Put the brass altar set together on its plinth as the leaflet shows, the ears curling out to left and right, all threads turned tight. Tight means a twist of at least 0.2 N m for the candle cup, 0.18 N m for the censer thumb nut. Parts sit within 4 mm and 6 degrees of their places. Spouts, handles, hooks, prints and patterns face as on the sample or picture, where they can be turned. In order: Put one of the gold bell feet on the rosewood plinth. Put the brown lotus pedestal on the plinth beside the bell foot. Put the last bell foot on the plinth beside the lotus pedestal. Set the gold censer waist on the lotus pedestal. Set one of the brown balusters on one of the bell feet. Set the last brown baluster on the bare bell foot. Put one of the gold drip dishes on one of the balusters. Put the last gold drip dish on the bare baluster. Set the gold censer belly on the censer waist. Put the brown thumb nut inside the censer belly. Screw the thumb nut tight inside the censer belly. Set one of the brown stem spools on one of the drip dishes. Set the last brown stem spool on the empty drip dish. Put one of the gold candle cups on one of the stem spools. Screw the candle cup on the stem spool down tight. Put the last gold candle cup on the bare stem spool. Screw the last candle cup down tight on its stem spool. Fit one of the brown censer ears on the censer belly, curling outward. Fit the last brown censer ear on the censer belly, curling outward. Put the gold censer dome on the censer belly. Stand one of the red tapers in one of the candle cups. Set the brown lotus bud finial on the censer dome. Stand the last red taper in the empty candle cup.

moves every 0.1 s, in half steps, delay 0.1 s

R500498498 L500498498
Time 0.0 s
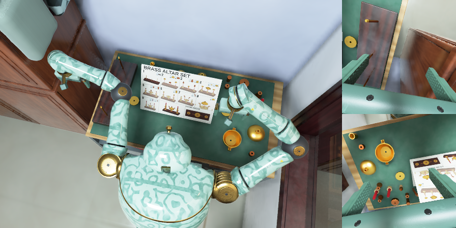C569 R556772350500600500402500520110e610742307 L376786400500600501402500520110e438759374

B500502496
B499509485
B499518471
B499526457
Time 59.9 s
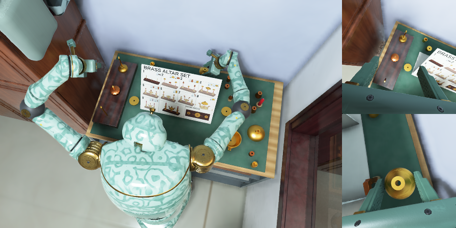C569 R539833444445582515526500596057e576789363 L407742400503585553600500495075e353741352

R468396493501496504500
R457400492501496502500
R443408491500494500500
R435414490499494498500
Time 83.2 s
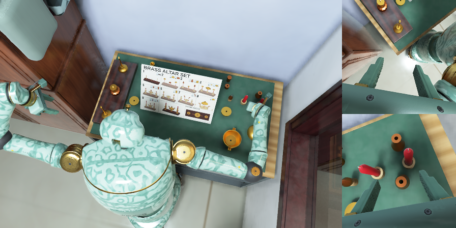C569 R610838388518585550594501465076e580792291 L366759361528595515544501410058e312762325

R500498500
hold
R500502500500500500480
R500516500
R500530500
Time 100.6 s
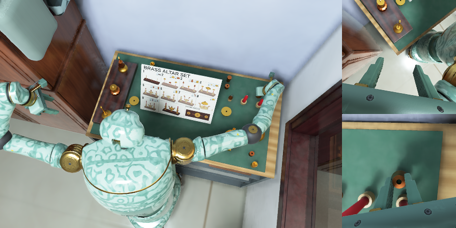C569 R620844411499594535600500503023e582783332 L366759361528595515544501410058e311762325

R487424491
R472412480
R457408470500498500500
R442414461498496501500
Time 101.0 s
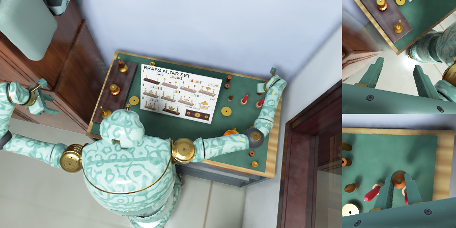C569 R615825407499594535600499504023e584781323 L366759361528595515544501410058e312762325

R431422458
R424430456499496502500
R420436455499494502500
R416440456
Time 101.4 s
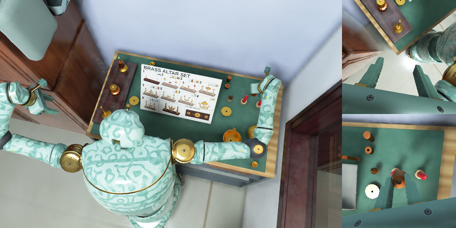C569 R601811399498594534600500506023e584781314 L366759361528595515544501410058e312762325

R411444459496496501500e500506477
R406448463496494501500e499506490
R403452467498494501500e499500498
R402456472498494501500e500494506
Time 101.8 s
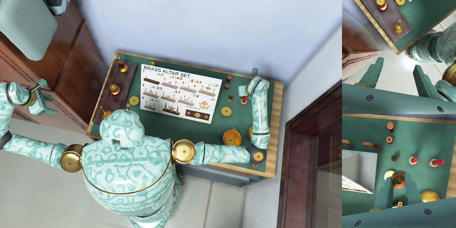C569 R582800391497595533600499509023e584782309 L366759361528595515544501410058e312762325

R398458475499494502500e501492518
R394462482499494502500
R393466486498494501500
R390472489498494501500
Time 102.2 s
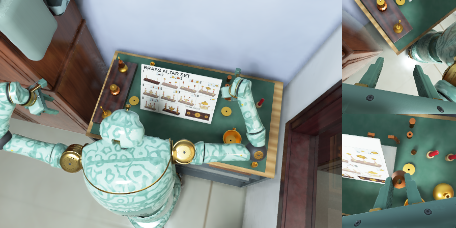C569 R560791386496595532599499513023e584781312 L366759361528595515544501410058e312761325

R388474492499494502500
R389478496499494502500
R388482498498492501500
R388486498498492501500
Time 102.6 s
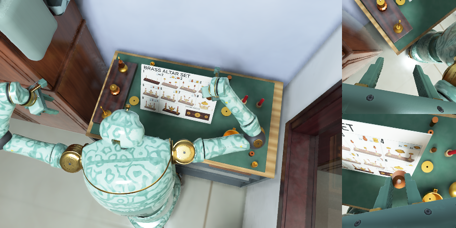C569 R537786385495595531599500517023e583776324 L366759361528595515544501410058e312762325

R386488501e469464589
R387490502501494502500e460460591
R387494502501494502500
R387498502501494502500
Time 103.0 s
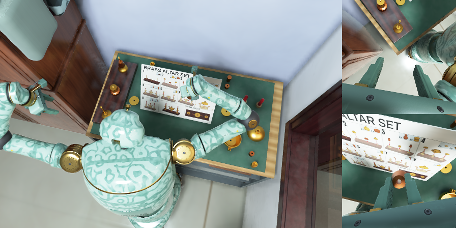C569 R510784385494595530598499521023e574766349 L366759361528595515544501410058e312762325

R385500503501494502500
R385502503501494502500
R386504501501494502500
R388508498501494502500
